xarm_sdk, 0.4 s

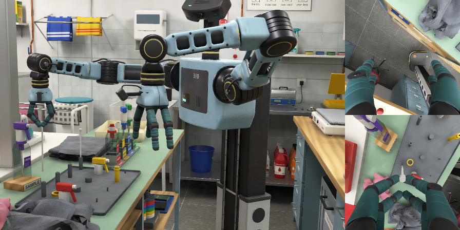R 587 -299 295, -2 -8 -100, -97 25 -1, 9, tips 19 -12 130, 19 13 131, -19 7 129, -19 -7 129. L 429 369 362, 0 0 -100, 0 -100 0, 112, tips 19 66 131, 19 -66 131, -19 -66 131, -19 66 131. Base. Camera 848 1353 599, -43 -89 -16, -90 43 2
right.set_servo_cartesian([587.4, -298.7, 295.1, -179.7, -4.8, -104.6])
right.set_gripper_position(70)
right.move_thumb(18.9, -12.4, 130.4)
right.move_index(18.6, 13.0, 130.5)
right.move_middle(-18.6, 7.2, 128.7)
right.move_ring(-18.6, -6.9, 128.8)
left.set_servo_cartesian([429.1, 368.8, 361.7, 179.9, 0.1, 0.0])
left.set_gripper_position(850)
left.move_thumb(18.6, 66.1, 131.0)
left.move_index(18.6, -66.1, 131.0)
left.move_middle(-18.6, -66.1, 131.0)
left.move_ring(-18.6, 66.1, 131.0)
base.move(0.0, 0.0, 0.0)

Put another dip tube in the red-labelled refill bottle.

right.set_servo_cartesian([519.0, -356.7, 348.4, -176.0, -3.9, -96.2])
right.set_gripper_position(0)
right.move_thumb(18.9, -7.8, 128.7)
right.move_index(18.6, 4.8, 127.7)
right.move_middle(-18.6, 5.6, 128.1)
right.move_ring(-18.6, -5.3, 128.3)
left.set_servo_cartesian([428.8, 368.6, 361.9, 180.0, 0.1, 0.0])
